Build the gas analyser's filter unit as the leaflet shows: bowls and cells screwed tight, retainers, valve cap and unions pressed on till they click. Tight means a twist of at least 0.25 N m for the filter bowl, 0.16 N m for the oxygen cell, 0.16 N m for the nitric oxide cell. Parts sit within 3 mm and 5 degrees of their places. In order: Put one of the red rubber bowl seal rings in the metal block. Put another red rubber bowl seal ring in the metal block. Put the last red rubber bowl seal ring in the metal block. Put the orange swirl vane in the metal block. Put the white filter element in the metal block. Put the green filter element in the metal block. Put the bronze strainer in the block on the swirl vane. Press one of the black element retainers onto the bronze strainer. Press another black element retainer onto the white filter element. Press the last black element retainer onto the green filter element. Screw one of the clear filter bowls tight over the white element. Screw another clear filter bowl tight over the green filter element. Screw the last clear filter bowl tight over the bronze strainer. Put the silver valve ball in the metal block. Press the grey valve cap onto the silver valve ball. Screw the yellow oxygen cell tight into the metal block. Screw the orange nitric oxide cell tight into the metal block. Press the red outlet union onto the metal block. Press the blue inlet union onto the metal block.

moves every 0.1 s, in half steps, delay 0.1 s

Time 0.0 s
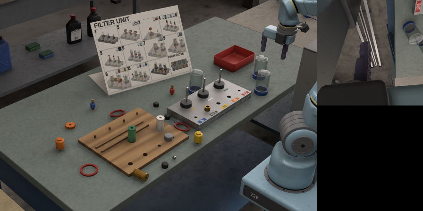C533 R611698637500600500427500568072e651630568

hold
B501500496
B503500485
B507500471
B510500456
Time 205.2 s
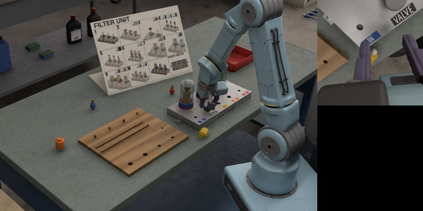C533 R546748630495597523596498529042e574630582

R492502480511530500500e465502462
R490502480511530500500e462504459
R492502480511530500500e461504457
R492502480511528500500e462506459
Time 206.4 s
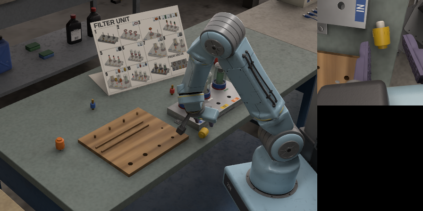C533 R542754613525585546590497456042e545639552

hold
R500500500500500500500
hold
hold
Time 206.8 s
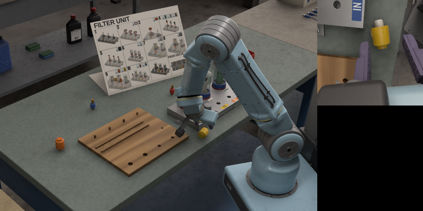C533 R542756613527585546589496455042e542641551

R500508500503502503500
R501520502507504506500
R500540500
R500552500
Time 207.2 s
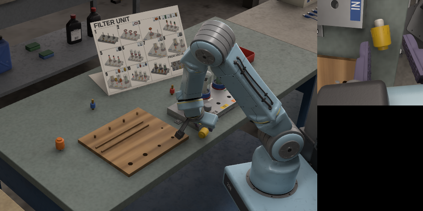C533 R542759613525584548588500453042e539644549

R501546497
R503528497
R504512499
hold
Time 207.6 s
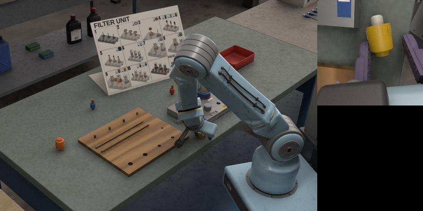C533 R543767613525584548588500453042e528653547

hold
R500500500500500500478
hold
hold
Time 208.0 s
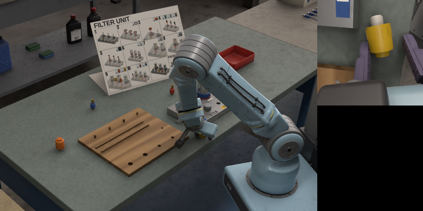C533 R543767613525584548589500453039e527654547

hold
hold
hold
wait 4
R500482500
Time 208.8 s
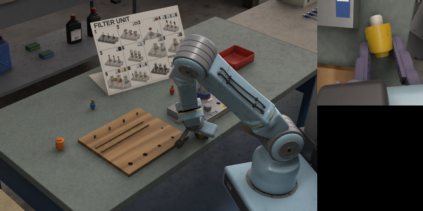C533 R543767613525584548589500453028e527654547

R501460502498500501500
R504438509493502505500
R507424519488502507500e610418544
R512428523480504510500e613426552
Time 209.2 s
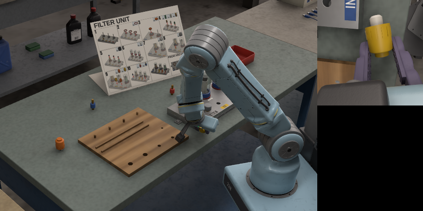C533 R543759613524585546588500453028e537645550

R512456525477504513500e590450563
R510474530475504514500e575468569
R511480532474506515500e567478564
R512480530474506517500e558484554
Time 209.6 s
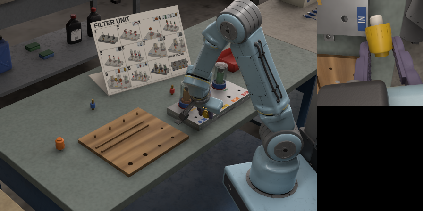C533 R545748619518594530587500450028e558632563

R515478531474504517500e549488547
R515484533473504517500e534496547
R515494537470506521500e520504555
R516500539466506522500e507512562
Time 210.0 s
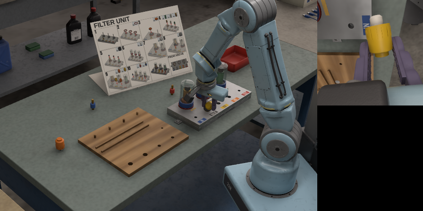C533 R548744626507599510584500446028e568630574

R516500541467506524500e499518563
R515498542467506524500e500524569
R518498545464506528500e507530581
R520500550459506532500e517538597
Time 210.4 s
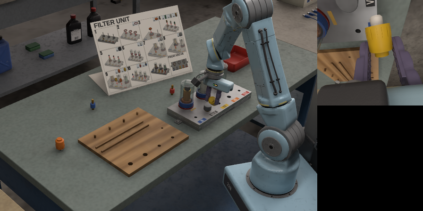C533 R551744635489598485581500442028e569633588

R522500554458508534500e525546606
R524498555456510535500
R526498559454510540500
R525500563452510543500
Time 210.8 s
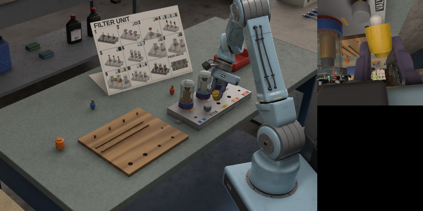C533 R555744646465583457577500437028e574643610

R522508556459508538500
R517520536472506526500
R507530517486504512500
R501534504
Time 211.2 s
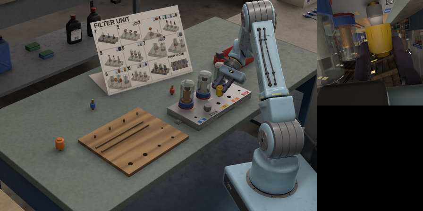C533 R560746658443555439573500432028e585659631

R499526498
R499512498
hold
hold
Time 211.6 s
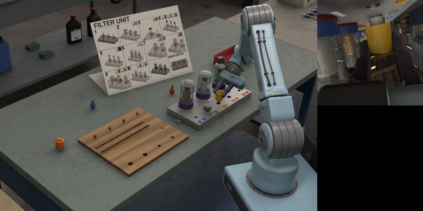C533 R560751658442553438573500431028e585663635

R500502500
R501506502
R499510503
R499510503
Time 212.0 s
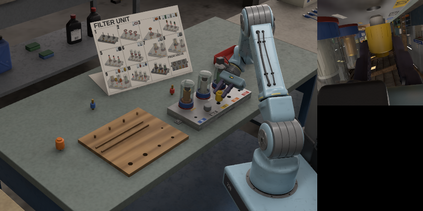C533 R560752659442553438573500431028e585663635

R500510500
R502512499
R500510500
hold
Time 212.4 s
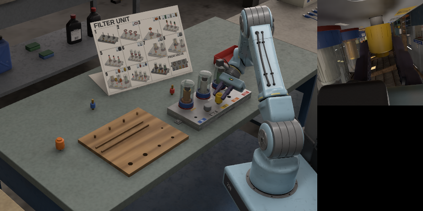C533 R560754659442553438573500431028e584664636

hold
R500500500
hold
R500502500
R500506500
R500508500
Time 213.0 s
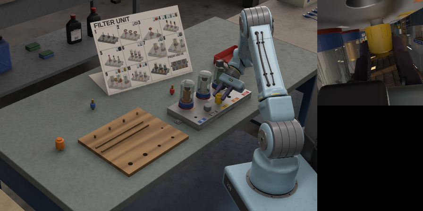C533 R560755659442553438573500432028e584665636

R500506500
hold
hold
R500502500500500500515
R498500501500498500511
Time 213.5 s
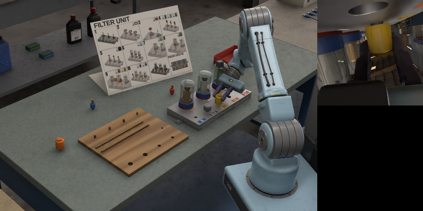C533 R560755659442553438573500431028e584666637

R497502503
R497502503502496499500
R499502503510498492500
R501500502517500484500
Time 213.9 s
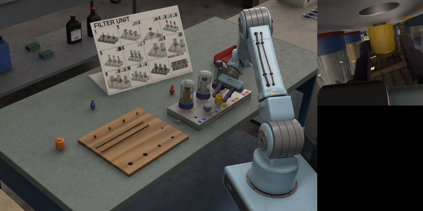C533 R560756659444555438574500433039e584666637

R503500501525500477500
R503502503530500473500
R501502504531500470500
R501502504531500470500
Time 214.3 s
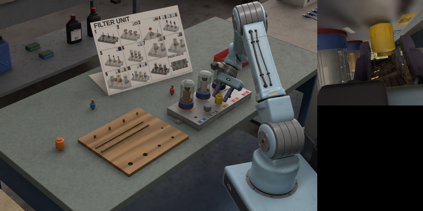C533 R560756660455575451574500433039e577659630

R501502504531500470500
R503502501533500470500
R503502501533500470500
R501502502531500470500
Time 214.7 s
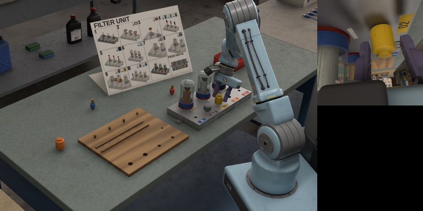C533 R560757661474592471574500433039e568652619

R501500502531500470500
R500498500533500470500
R500498500533500470500
R500500500531502470500
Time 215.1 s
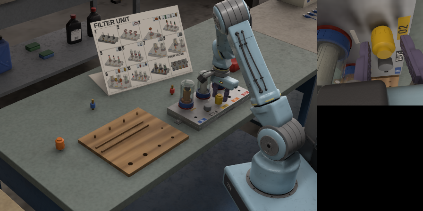C533 R561756661495600495575500433039e558648607

R500500500526502474500
R500500500522496478500
R497500499514474488500
R495500493505446496500
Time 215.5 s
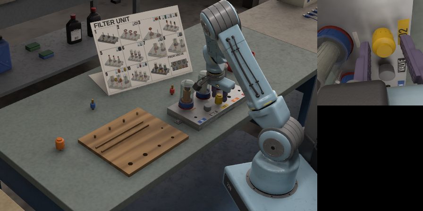C533 R561756661512598514577500436039e548648597

R496498491500422500500
R495500487500404500500
R497498486502398499500
R499498487502400499500
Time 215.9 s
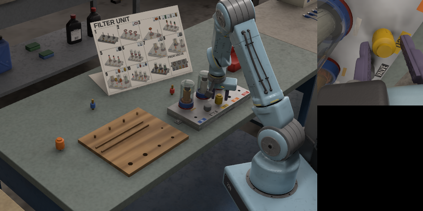C533 R560756659501598519600500492039e560642598

R503498486500404500500
R506500487500406500500
R508500488500404500500
R509500490499402498500
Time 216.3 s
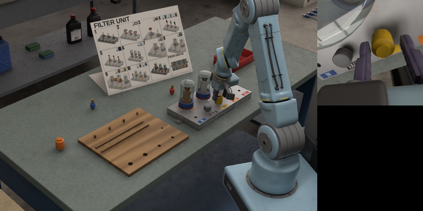C533 R560756656488598515579500561039e578638603

R512498491502400499500
R512500493500398500500
R514500497500408500500
R512502497500422500496
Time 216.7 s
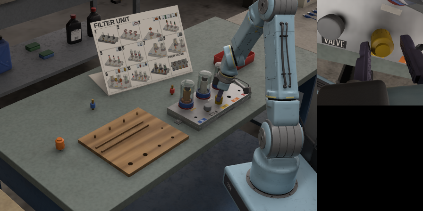C533 R563756654481598503517500599039e592638608

R508500499500448500500
R503500503499478498483
R500500504
R500500504
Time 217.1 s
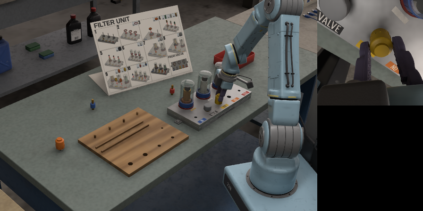C533 R564756654482598497485500599029e598640611

R497500503501518502500
R494500502501544502500
R491500504501570502490
R487500505501592502500
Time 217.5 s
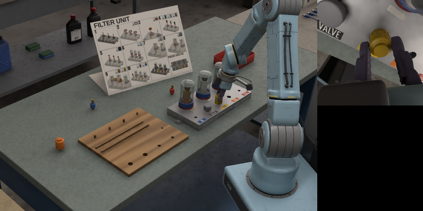C533 R564756654481598501507500600028e596640611

R488500507501600502500
R488500509501602502500
R491500510499600503500
R494502511499596503500
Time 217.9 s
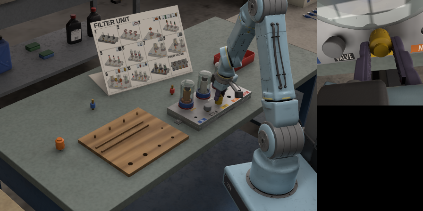C533 R561756656488598514572499570028e584638605

R494502513501596502500
R496502512501596502500
R499502513501596504500
R501502513501602504500
